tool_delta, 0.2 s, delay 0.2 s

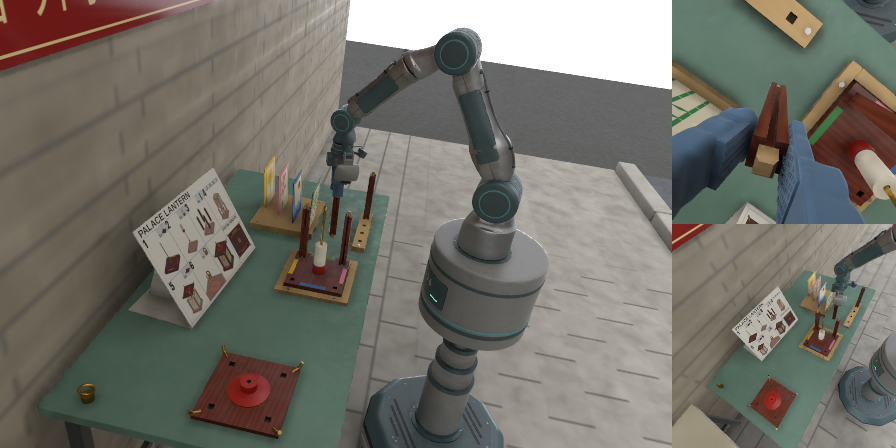R 88 765 1472, 1 100 1, 17 1 -99, 21. Base. Camera 985, 6 51 86, 99 -11 0

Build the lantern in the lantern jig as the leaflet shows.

R382519497500499452479 B500500500
